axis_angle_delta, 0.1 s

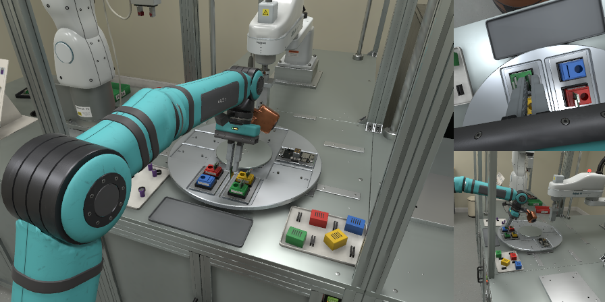R 699 -320 120, -35 13 -93, 37 93 -1, 8. Base. Camera -47 -308 647, 84 0 -54, 0 -100 0

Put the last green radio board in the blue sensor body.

position: 3.6 5.4 -0.7; rotation: 0.52 -0.43 -0.73 0.9; gripper: 0.0
base: 0.0 0.0 0.0
